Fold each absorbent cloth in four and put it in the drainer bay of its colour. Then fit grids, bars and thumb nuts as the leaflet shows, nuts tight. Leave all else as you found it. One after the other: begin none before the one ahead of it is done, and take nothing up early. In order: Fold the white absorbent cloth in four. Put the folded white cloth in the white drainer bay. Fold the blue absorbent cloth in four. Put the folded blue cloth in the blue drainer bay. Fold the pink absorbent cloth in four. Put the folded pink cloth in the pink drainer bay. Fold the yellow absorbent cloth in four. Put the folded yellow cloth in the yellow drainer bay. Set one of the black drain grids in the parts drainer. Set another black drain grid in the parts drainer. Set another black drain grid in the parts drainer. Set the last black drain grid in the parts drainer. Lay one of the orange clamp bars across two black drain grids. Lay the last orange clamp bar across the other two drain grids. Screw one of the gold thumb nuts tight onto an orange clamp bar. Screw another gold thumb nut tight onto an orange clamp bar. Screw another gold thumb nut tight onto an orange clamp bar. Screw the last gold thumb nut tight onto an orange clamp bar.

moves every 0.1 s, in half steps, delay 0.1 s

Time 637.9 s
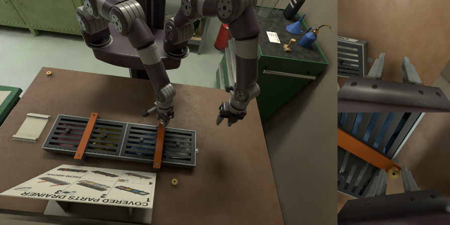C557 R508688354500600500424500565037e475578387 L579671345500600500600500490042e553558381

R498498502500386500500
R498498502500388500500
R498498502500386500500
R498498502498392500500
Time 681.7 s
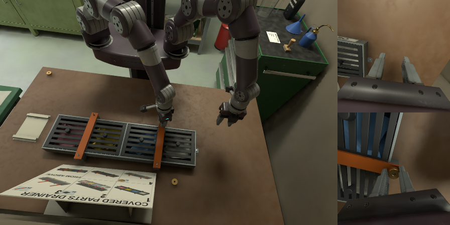C557 R508689354500600500485500599028e475579387 L579671345500600500600500490042e553558381

R498498502500614498500
R498498502498612498500
R498498502500616500500
R498498502500614500500
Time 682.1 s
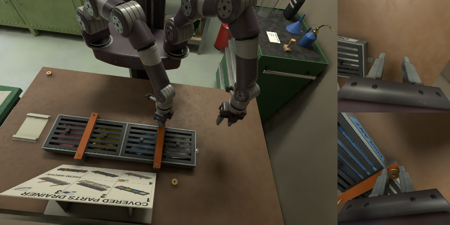C557 R508689354500600500562500578027e475579387 L579671345500600500600500490042e553558381

R498498502500614498500
R498498502498614498500
R498498502500616500500
R498498502500616500500
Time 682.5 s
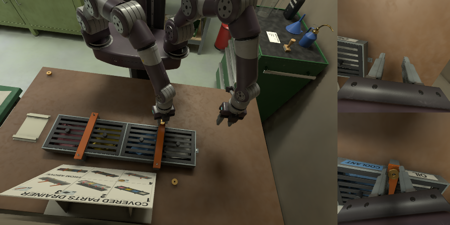C557 R508689354500600500600500507028e475579387 L579671345500600500600500490042e553558381

R498500500500614498500
R496500502500612498500
R496500502500614500500
R496498502500614500500
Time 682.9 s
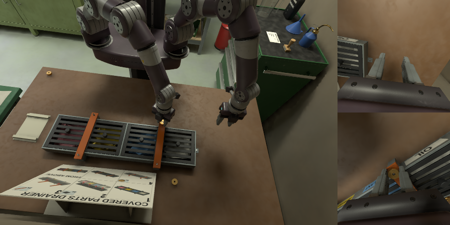C557 R508689354500600500574500432027e475579387 L579671345500600500600500490042e553558381

R498498502500616498500
R498498502500616498500
R498498502500614498500
R498498502498614498500
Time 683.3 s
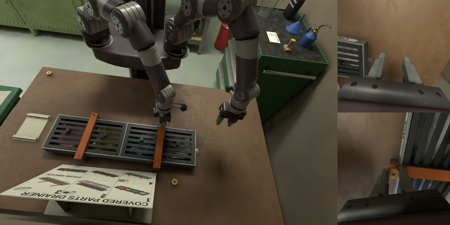C557 R508689354500600501500501400027e475579387 L579671345500600500600500490042e553558381

R498498502500606500500
R498498502500568500500
hold
hold
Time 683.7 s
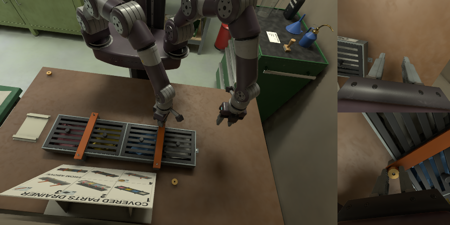C557 R508689354500600500451500413027e475579387 L579671345500600500600500490042e553558381

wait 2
R498498502500500500500
R498498502500500500515
R498498502500500500511
hold
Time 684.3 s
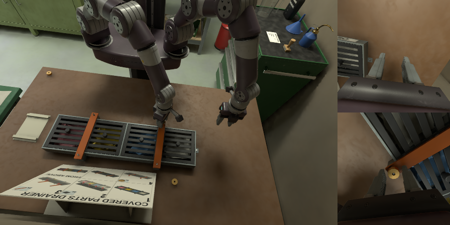C557 R508689354500600500451500413040e475579387 L579671345500600500600500490042e553558381

hold
R498498502500476500500
R498498502500432500500
R498498502500400500500
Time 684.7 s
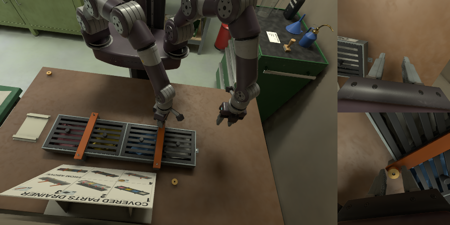C557 R508689354500600500471500404038e475579387 L579671345500600500600500490042e553558381

R498498502500390500500
R498498502498386500500
R498498502498386500500
R498498502500386500500
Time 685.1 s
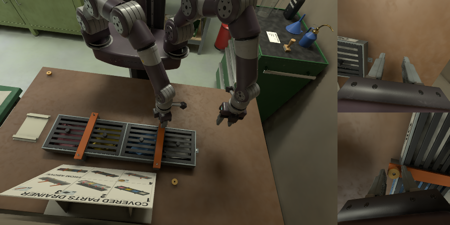C557 R508689354500600500550500413038e475579387 L579671345500600500600500490042e553558381

R498498502500388502500
R498498502500388502500
R498498502500386500500
R498498502500388500500
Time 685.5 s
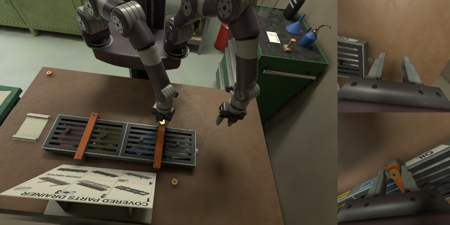C557 R508689354500600500598500478038e475579387 L579671345500600500600500490042e553558381

R498498502500388500500
R498498502500386500500
R498498502498388500500
R498498502498388502500
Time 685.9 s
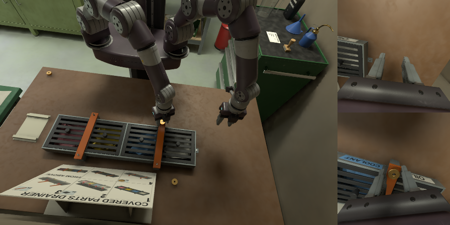C557 R508689354500600500583500556038e475579387 L579671345500600500600500490042e553558381

R498498502500386502500
R498498502500388500500
R498498500500386500500
R498498502498386500500
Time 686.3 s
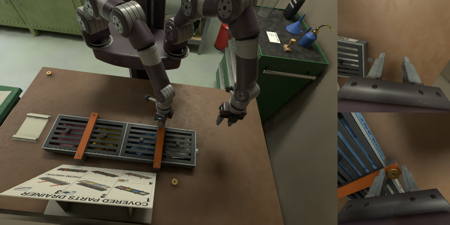C557 R508689354500600500516500599038e475579387 L579671345500600500600500490042e553558381

R498498502498386500500
R498498502500386500500
R498496502500388502500
R498498502498386500500
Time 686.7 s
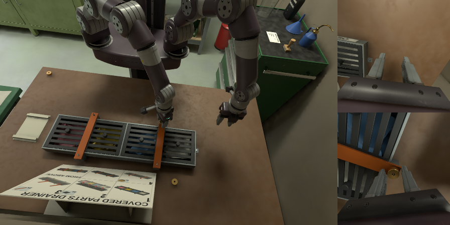C557 R508689354500600501438500578038e475579387 L579671345500600500600500490042e553558381

R498498502498388500500
R498498502500388500500
R498496502500388500500
R498498502498386500500
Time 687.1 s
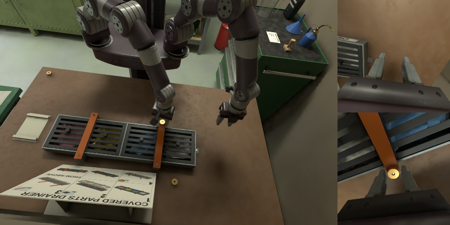C557 R508689354500600501400500508038e475579387 L579671345500600500600500490042e553558381

R498498502498386500500
R498498502500410500500
R498498502500454500500
hold
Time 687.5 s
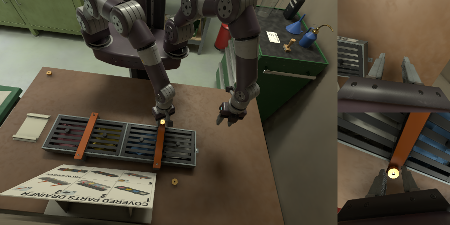C557 R508689354500600500414500449038e475579387 L579671345500600500600500490042e553558381

hold
R498498502500502500481
hold
hold
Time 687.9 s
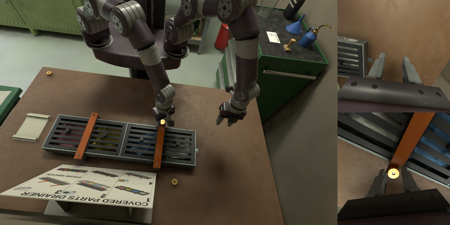C557 R508689354500600500414500449027e475579387 L579671345500600500600500490042e553558381

hold
R498498500500500500490
R498498500500500500490
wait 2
R498498500498524500500
R498498500498568500500
R498498502500602498500
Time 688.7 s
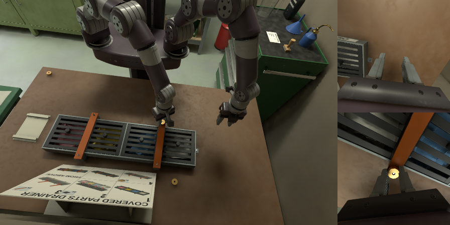C557 R508689354500600500408500461027e475579387 L579671345500600500600500490042e553558381

R496498502500612498500
R496498502500614500500
R496498502502614500500
R496498502502616498500
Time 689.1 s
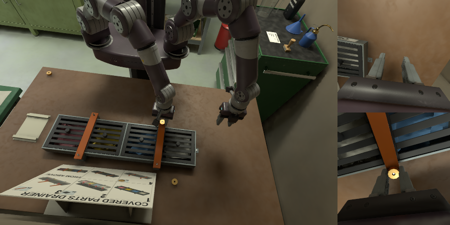C557 R508689354500600500408500539028e475579387 L579671345500600500600500490042e553558381

R496498502500614498500
R498498504500614500500
R498500504500616500500
R498500504500614500500
